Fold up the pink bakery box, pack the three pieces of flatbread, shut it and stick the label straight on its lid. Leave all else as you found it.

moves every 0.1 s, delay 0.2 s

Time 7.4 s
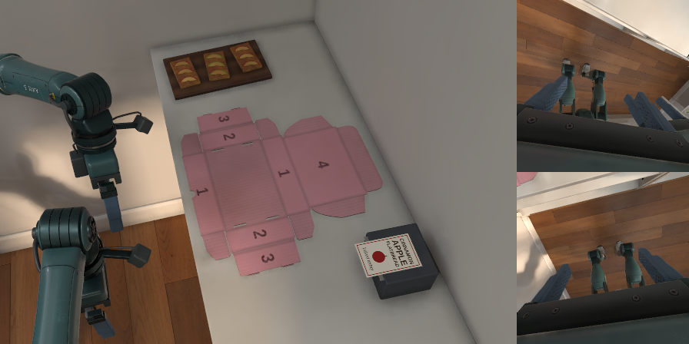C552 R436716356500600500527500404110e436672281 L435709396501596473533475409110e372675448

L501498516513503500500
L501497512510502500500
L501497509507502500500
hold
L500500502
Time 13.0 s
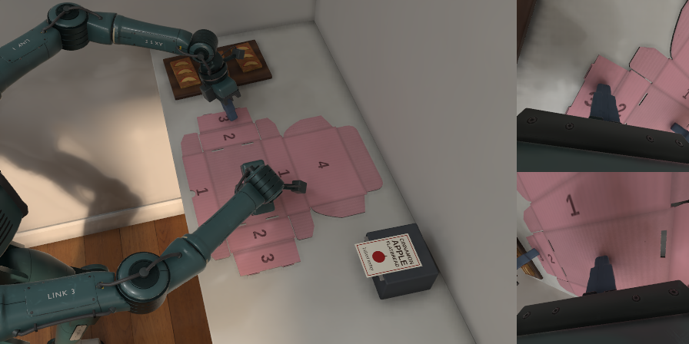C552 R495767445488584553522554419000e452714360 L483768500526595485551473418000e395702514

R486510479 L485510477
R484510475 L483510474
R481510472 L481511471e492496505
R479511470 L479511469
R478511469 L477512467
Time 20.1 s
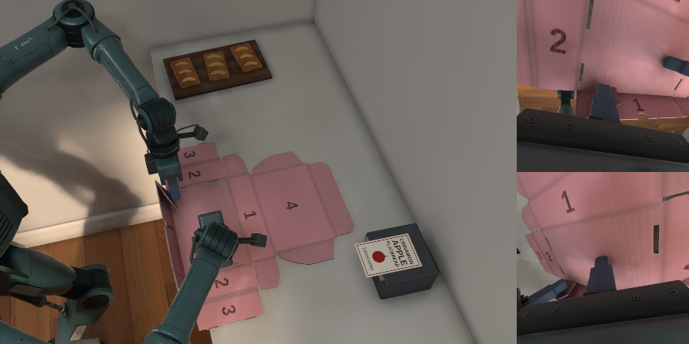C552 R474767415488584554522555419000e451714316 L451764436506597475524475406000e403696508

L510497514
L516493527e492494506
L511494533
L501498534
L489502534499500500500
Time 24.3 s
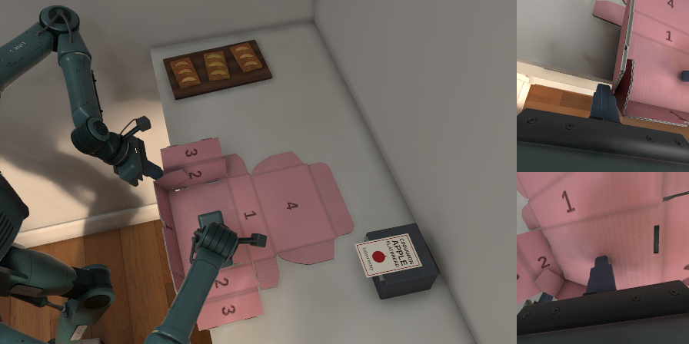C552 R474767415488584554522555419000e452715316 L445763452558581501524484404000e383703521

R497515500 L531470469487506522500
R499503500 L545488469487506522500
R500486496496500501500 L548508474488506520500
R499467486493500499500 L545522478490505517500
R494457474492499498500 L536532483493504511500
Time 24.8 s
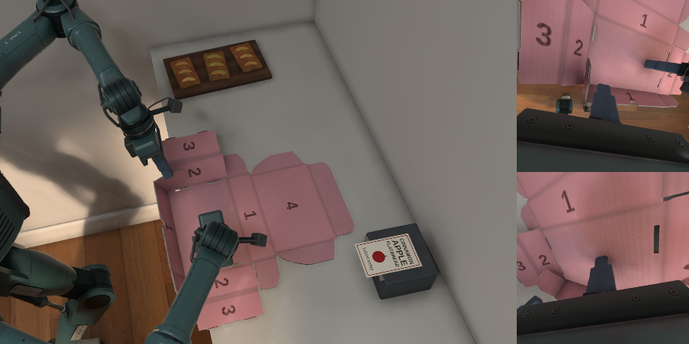C552 R474766415487585552521553418000e452713316 L455750439522595476522471407000e400697511

R485465463491499498500 L523540489497502505500
R477478456491500498500 L512541495
R472486454491500498500 L504530498
R466492458490500498500 L499521500
R457500467490500498500 L498517500
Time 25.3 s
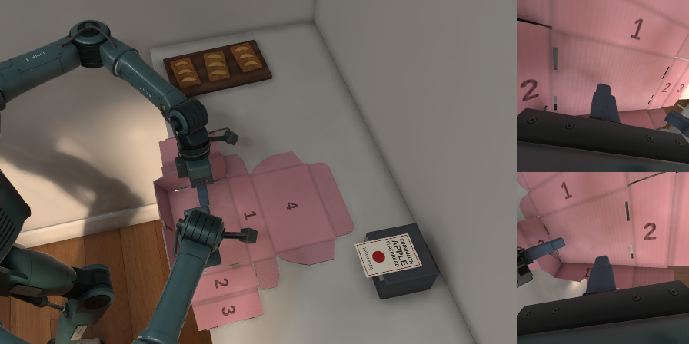C552 R467750398490592539523540411000e447702303 L469766432507594467522466409000e410707500

R451509477490500498500e491494484 L497520500500500501500
R450515484490500498500e497496494
R460525490492500499500e501503501 Le500507499
R482540496496499500500
R498542500
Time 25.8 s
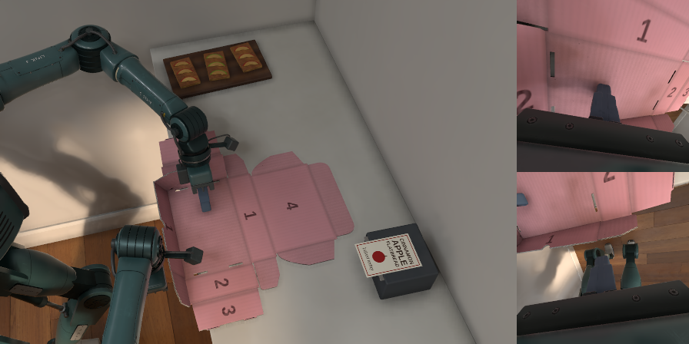C552 R443752384495597522525523406000e444700296 L469768432508594466522465409000e409707501

R503525501
hold
hold
R502500500 L497519500
hold
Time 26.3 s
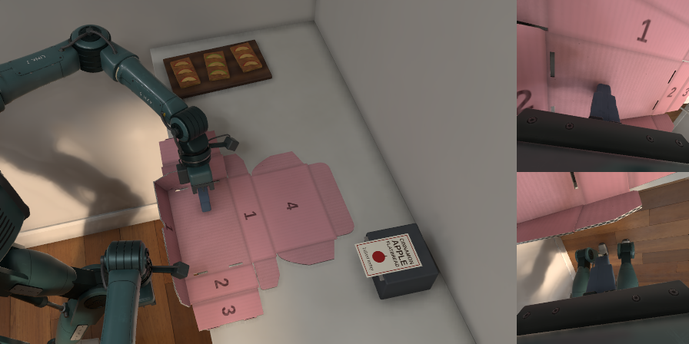C552 R441765383495598521525521406000e444705297 L469768432508594466522465409000e409707501

R503500499499501501500
R511501492500501501500
R528501481502500501500
R545500480504500501500
R557498494503500501500
R555495513502500501500
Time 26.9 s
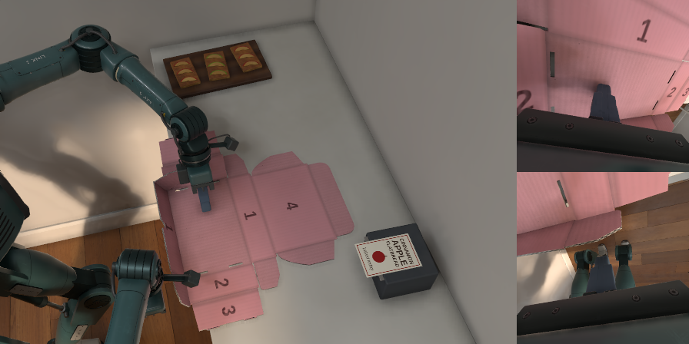C552 R448765378494597522524523406000e441705293 L469768432508594466522465409000e409707501

R543491529e522494532
R526491537
R511492537
R501498532
R493502527
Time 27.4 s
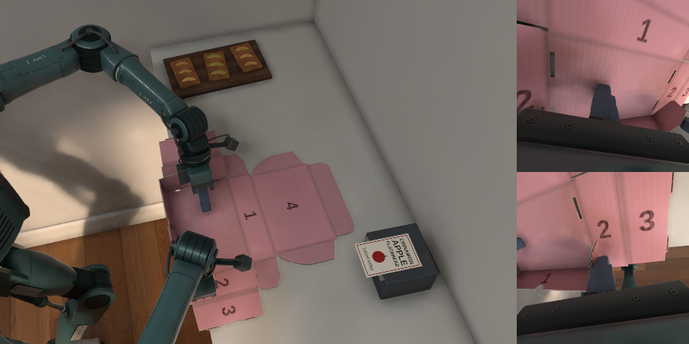C552 R469761390493597525524526406000e449703306 L469768432508594466522465409000e409707501

R487505523
R484507518
R484508512
R487507506
R491506503
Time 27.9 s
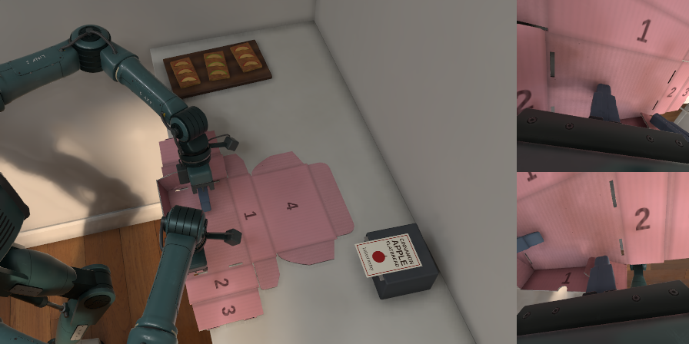C552 R462762401493597525524526406000e452705314 L469768432508594466522465409000e409707501

hold
R506499497
R520494490
R528491482
R524494474
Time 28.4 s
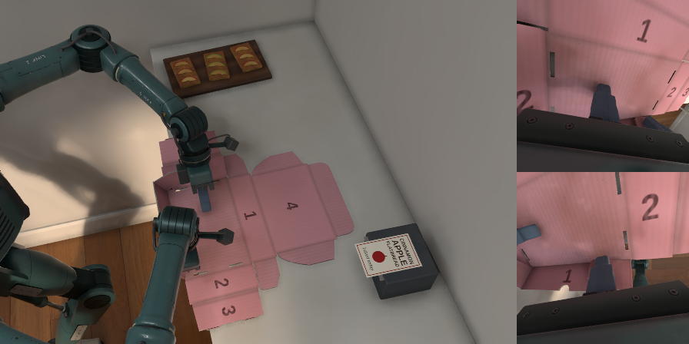C552 R463762400493597525524526406000e452705313 L469768432509594466522465409000e409707501

R514500468
R502506463501500501500
R492509465503502496500
R483509472506505487500
R477511481508507479500
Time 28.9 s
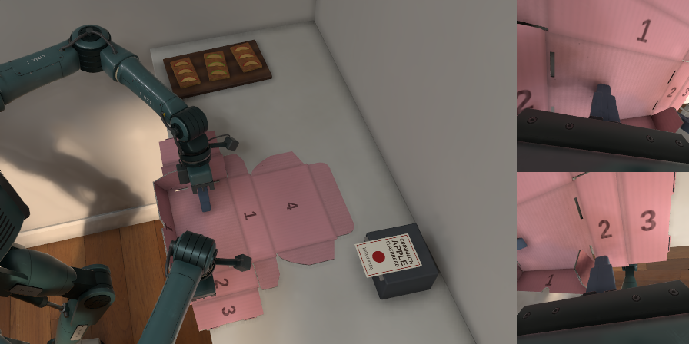C552 R468762383496596527524527407000e444705298 L469768432508594466522465409000e409707501

R478514486509508476500
R485518492509508476500
R495523499508508478500
R504525504507507480500
R517521507506505485500
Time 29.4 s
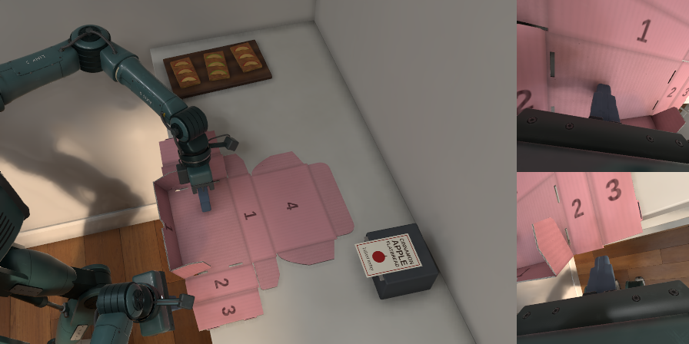C552 R458769377534586538523532408000e431708282 L469768432509594466522465409000e409707501

R526513509504503490500
R521499507501501495500
R509487503498500498500
R502482504496500499500
R502482507493500498500
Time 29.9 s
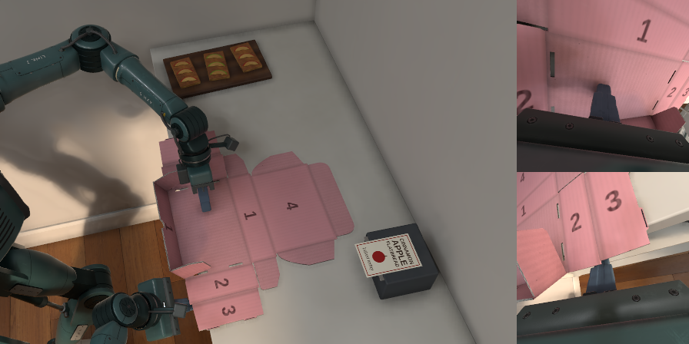C552 R465773380553575541523533409000e431716284 L469768432508594466522465409000e409707501

R503482511491500497500
R503484515488500497500
R501487517487499497500
R500491518487499497500
R500496516489500497500
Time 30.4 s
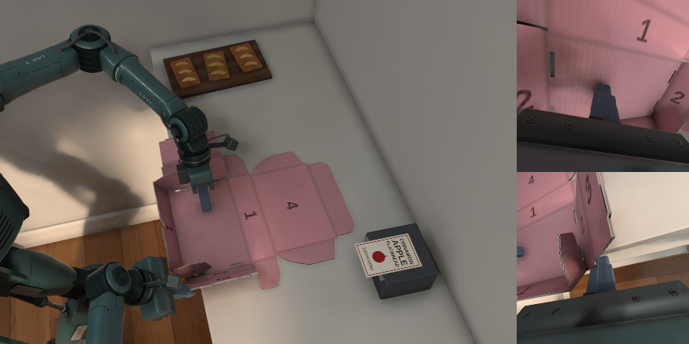C552 R464765385556578527525515404000e441714295 L469768432509594466522465409000e409707501

R501500512 L497517500
R504503498503500501500 L499508500
R506505485511499504500 L502495502502501502500
R503499464506500509500 L509481508507501503500
R497490450497499513500 L516469515512500503500
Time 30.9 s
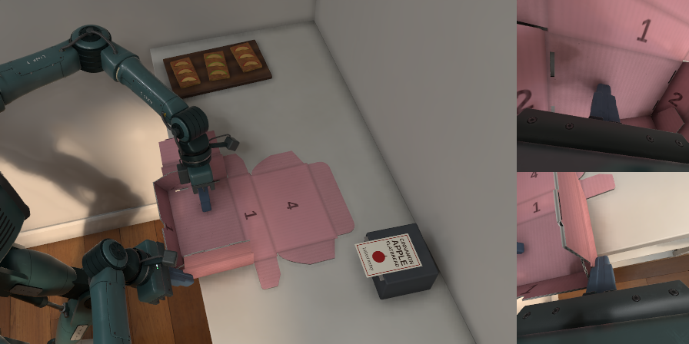C552 R465764385556579525525513404000e443714297 L469767432507594467523466409000e410707500

R507487451492499516500 L522473523514500503500
R525492460491499517500 L527486531515500504500
R542497476492498517500 L529497536515500504500
R551500490492498516500 L526501538515500504500
R554501504492499515500 L514504541510500502500
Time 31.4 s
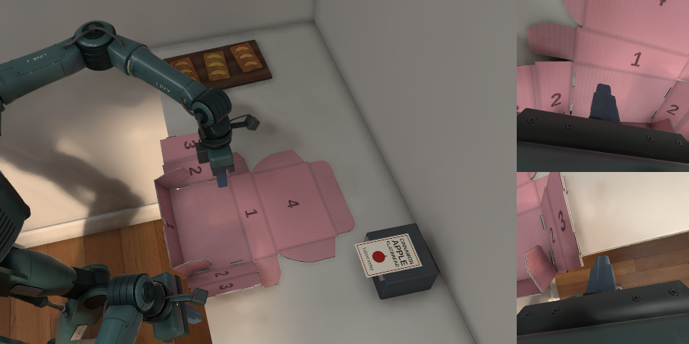C552 R474760364532593517524509403000e433705283 L482757445501600491523491403000e417698490

R554502512492499515500 L502507544
R550502515492499514500 L494509544501500500500
R546503515493499512500 L491509540e487501521
R535508522494499509500 L491513535e487503519
R520514536496499506500 L491519532e489506516
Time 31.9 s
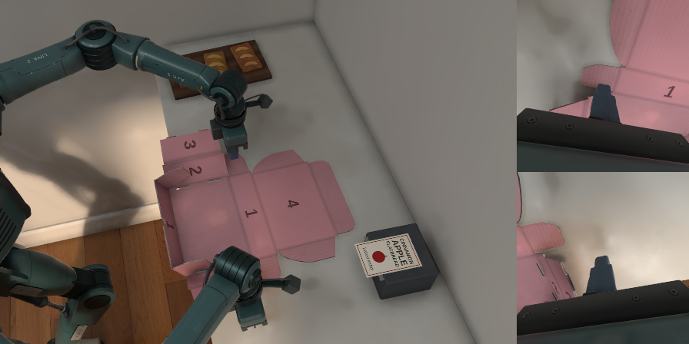C552 R501761369506600504524503403000e450704308 L484760467499600500523500403000e415698494

R508517534497499504500 L494521523
R502515517 L497515510
R500513502 L499511501
R500512499 L500510499
R500509500 L501509500
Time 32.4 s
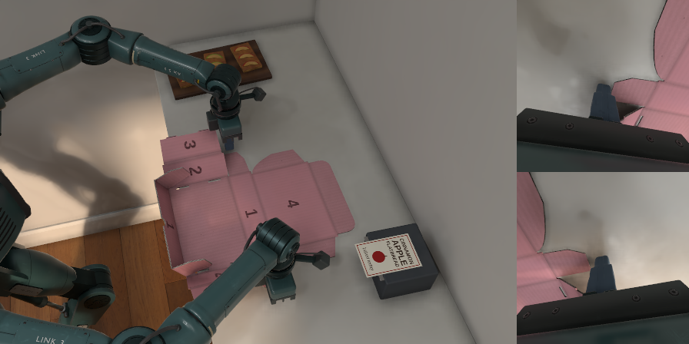C552 R507768380499600500525500403000e455707326 L481769476499600500523500403000e411701499

hold
hold
R500503509 L502504498
R500501517 L504503495
R499501519500500500500 L505502492
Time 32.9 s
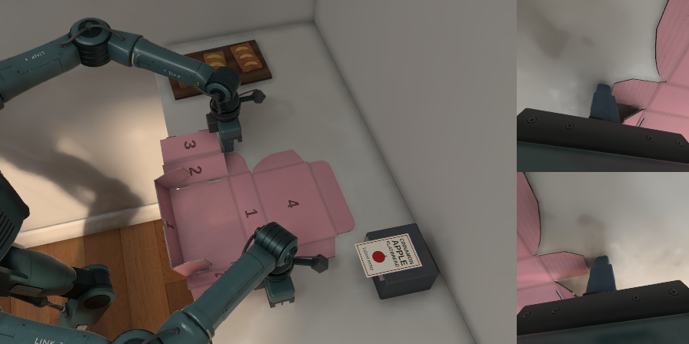C552 R507769380499600500525500403000e455707326 L481769476499600500523501403000e411701499

R498501512 L505502490
R499498505 L504499491
R499495505 L503496491499500499500
R498491507 L502492492
R497487508 L502487491
